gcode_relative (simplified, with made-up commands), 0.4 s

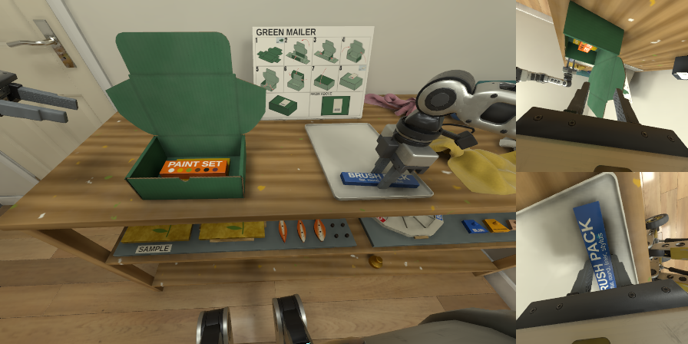R 362 -361 819, 0 0 -100, -98 21 0, 33. L 487 311 988, 16 -89 -42, 98 18 0, 44. Base. Head -8 46. Camera 120 -12 1143, 69 -10 -72, -15 -99 0

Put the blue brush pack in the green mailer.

T1 G91 G1 X0.0 Y7.6 Z78.1 A0.0 B0.0 C0.5 S27.1
